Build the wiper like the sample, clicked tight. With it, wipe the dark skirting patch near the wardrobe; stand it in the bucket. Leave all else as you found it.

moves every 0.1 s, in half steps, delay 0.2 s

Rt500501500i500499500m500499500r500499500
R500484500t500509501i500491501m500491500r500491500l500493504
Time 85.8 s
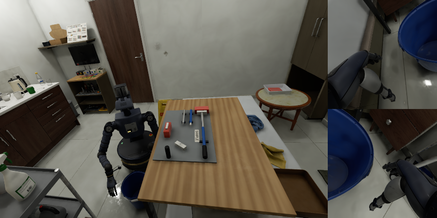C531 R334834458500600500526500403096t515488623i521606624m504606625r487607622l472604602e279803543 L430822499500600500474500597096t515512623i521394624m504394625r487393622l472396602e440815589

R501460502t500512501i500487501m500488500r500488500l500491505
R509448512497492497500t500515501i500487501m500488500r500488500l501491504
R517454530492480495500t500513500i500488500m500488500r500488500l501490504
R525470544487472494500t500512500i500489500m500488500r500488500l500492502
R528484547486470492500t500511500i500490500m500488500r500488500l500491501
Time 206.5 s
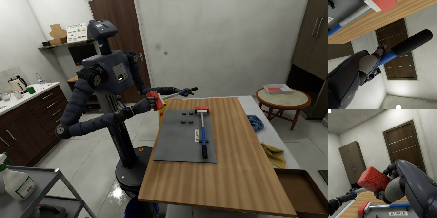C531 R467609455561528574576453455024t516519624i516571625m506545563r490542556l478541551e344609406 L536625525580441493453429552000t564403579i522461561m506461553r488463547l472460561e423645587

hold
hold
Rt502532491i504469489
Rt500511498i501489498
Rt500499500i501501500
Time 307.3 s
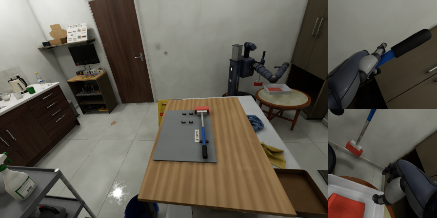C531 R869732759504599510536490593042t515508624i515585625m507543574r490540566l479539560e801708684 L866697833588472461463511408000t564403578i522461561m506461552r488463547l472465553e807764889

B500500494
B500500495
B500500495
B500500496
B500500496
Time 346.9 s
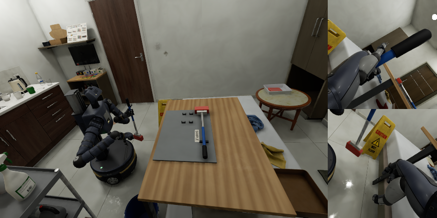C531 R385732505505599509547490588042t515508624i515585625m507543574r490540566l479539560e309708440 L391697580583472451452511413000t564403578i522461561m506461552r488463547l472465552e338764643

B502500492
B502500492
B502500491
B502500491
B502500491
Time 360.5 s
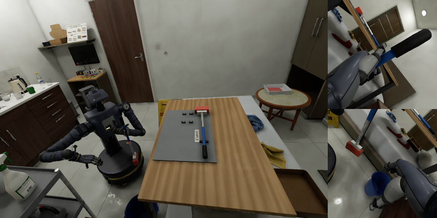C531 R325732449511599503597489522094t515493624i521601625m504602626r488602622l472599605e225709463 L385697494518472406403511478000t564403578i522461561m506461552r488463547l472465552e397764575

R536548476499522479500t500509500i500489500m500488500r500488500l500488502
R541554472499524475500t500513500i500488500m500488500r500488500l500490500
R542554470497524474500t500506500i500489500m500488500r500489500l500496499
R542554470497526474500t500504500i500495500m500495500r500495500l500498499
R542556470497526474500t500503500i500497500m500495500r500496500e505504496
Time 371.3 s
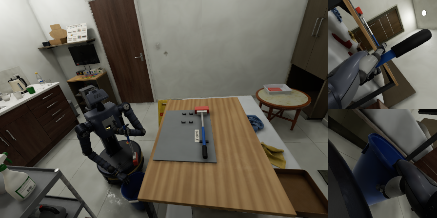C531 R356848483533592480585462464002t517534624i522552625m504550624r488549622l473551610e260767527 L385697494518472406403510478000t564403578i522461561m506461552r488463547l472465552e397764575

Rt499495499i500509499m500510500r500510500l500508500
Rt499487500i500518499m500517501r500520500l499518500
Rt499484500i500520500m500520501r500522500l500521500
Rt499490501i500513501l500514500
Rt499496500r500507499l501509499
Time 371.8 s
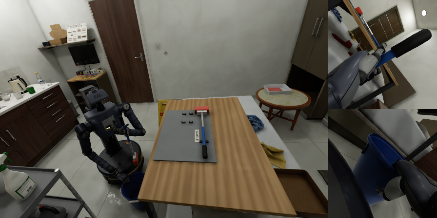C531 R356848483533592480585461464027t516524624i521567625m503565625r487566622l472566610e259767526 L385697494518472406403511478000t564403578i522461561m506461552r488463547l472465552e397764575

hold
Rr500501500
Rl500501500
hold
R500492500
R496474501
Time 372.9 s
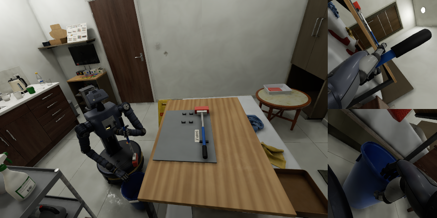C531 R354832485533592480585461464044t515517624i521576626m503576625r487577622l473579609e252763534 L383699489509472404401511488000t564403578i522461561m506461552r488463547l472465552e400763576

R461412463 L484524427501538502500
R447424449499500498500 L484524427503538501500e542474493
R438432442 L486526426502538499500e543470488
R442442447 L486536426502538499500
R455454459 L486550426502538499500
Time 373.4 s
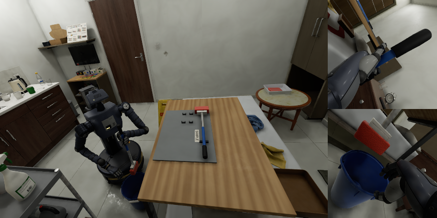C531 R342809475534592479585461464044t515517624i521576626m503576625r487577622l473579609e237755528 L378706470477472407403510521000t564403578i522461561m506461552r488463547l472465552e409757574

R473470472 L487568437502534499500
R486486486 L489588453500526500500
L493602470502516499500e480518516
L495608487502508499500e477520519
L499608498e479518518
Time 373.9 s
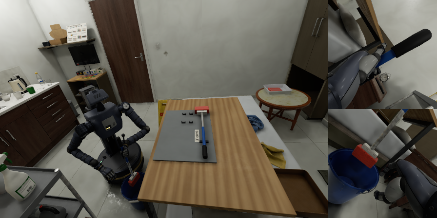C531 R336802468534592480585461464044t515517624i521576626m503576625r487577622l473579609e230749521 L374723456454471416411510545000t564403578i522461561m506461552r488463547l472465552e410756574

L500610500e481516511
L500608500e485510501
L498608501e486506492
L500606500e484504487
L500608500e479506478
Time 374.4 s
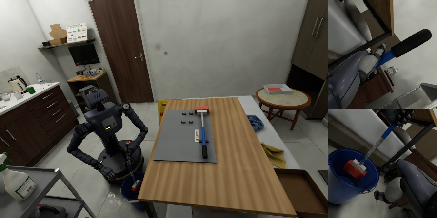C531 R336802468534592479585461464044t515517624i521576626m503576625r487577622l473579609e230749522 L374755455453472417412510546000t564403578i522461561m506461552r488463547l472465552e404761577

L500608500e473506472
L500608500e464506466
L500598500e458506462
L500582500e459506464
L502560499
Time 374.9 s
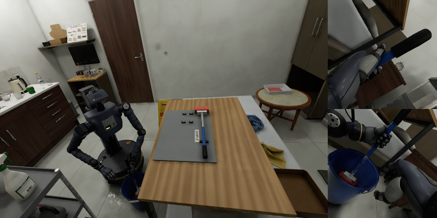C531 R336802468534592479585461464044t515517624i521576626m503576625r487577622l473579609e230749522 L374783455452471417412510547000t564403578i522461561m506461552r488463547l472465552e396762569

L502540499
L500524500
L500514500
L499508498
hold
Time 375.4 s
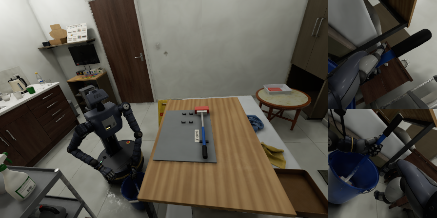C531 R336802468534592479585461464044t515517624i521576626m503576625r487577622l473579609e230749522 L374794455453471417412510547000t564403578i522461561m506461552r488463547l472465552e389763563

hold
hold
L500500500
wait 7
Li500499494m500497496r500497497
L501502502i500497499m500497503r500498504l500497501
L503504501i500493508m499493517r500495518l499492508
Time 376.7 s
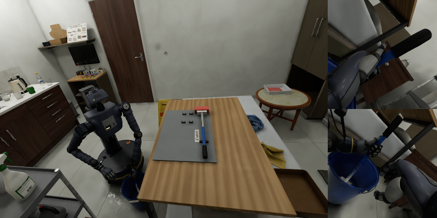C531 R336802468534592479585461464044t515517624i521576626m503576625r487577622l473579609e230749522 L374794455453472416412510546000t564403578i523461561m506461552r488463547l472465552e389763563

Li500490513m499490524r500490526l499489512
L501502502i500488512m500487523r500490521
Li500490507m500488514r500491512l499494503
Lt500502502i500489508m500487512r499489510l499493504
L502500499i501486512m500485515r499490514l499492507
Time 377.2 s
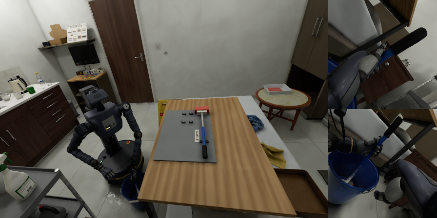C531 R336802468534592479585461464044t515517624i521576626m503576625r487577622l473579609e230749522 L374794455453472417412510547000t563402578i522450576m505449579r488453574l471454567e389763563

Lt501504503i500487512m500490512r499495510l499493507
L503500501t503505504i501490507m500500504r500500504l499495506
Li501486510m500497507r500494509l499491511
L500498500499500498500i501483511m500494509r500490511l499488512
L500500500i500486509m500493508l499491509
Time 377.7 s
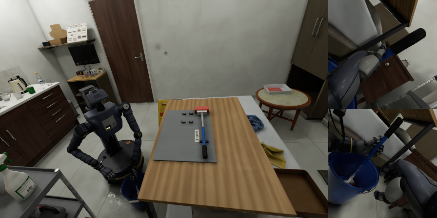C531 R336802468534592479585461464044t515517624i521576626m503576625r487577622l473579609e230749522 L374794456453472417412510546000t564405580i523433594m505438595r487444589l470444579e389763563

Lt500499500i499502501l500501501
Lt500498499i500497504m500484509r499486509l499496504
L501500502i500497503m500486507
L503500501i500496503m500489505
L505500502
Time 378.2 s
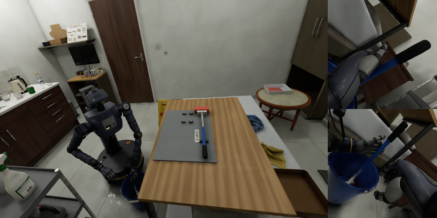C531 R336802468534592479585461464044t515517624i521576626m503576625r487577622l473579609e230749522 L375794456453472417412511546000t565405581i523420604m505419610r487425605l468433591e389763563

L508500504
L513502506
L521504509
L537508518
L553510527
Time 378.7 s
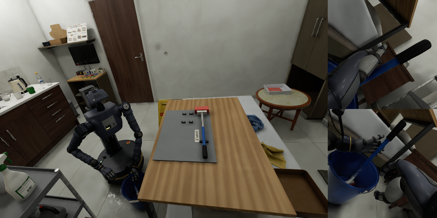C531 R336802468534592479585461464044t515517624i521576626m503576625r487577622l473579609e230749522 L377795457453472417412511546000t565404580i523419605m505416611r486422606l468432591e391763564

L570514538
L580514549
L573502565e559490555
L559488578e568486575
L540474590e566482593
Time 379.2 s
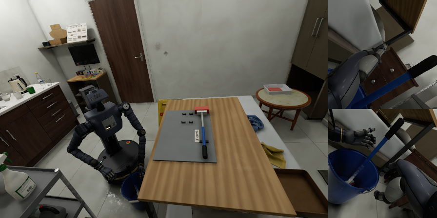C531 R336802468534592479585461464044t515517624i521576626m503576625r487577622l473579609e230749522 L395798469453472417412511546000t565404580i523419605m505416611r486422606l468431591e401761574

L527466595
L520462595
L518462594
L518462594
L519462591e536458580
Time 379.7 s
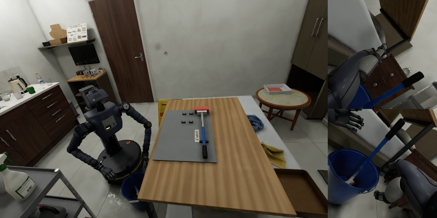C531 R336802468534592479585461464044t515517624i521576626m503576625r487577622l473579609e230749522 L403789494453472416412510546000t565404580i523419605m505416611r486422606l468431591e416755600

L515468575
L511476553
L504488528
hold
hold
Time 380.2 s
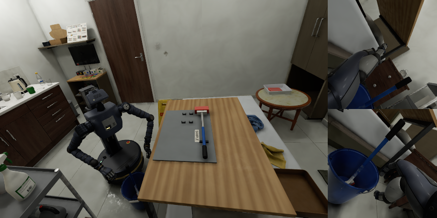C531 R336802468534592479585461464044t515517624i521576626m503576625r487577622l473579609e230749522 L406782511453472416412511546000t565404580i523419605m505416611r486422606l468431591e422747615

hold
hold
hold
hold
hold
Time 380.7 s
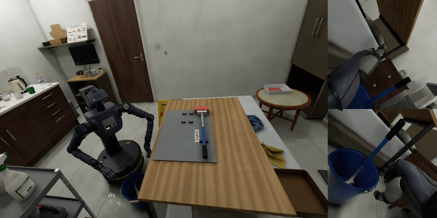C531 R336802468534592479585461464044t515517624i521576626m503576625r487577622l473579609e230749522 L406782511453472417412511546000t565404580i523419605m505416611r486422606l468431591e422747615

hold
hold
hold
hold
hold
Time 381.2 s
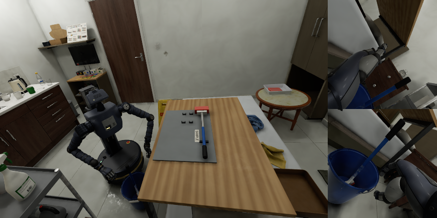C531 R336802468534592479585461464044t515517624i521576626m503576625r487577622l473579609e230749522 L406782511453472417412511546000t565404580i523419605m505416611r486422606l468431591e422747615

done
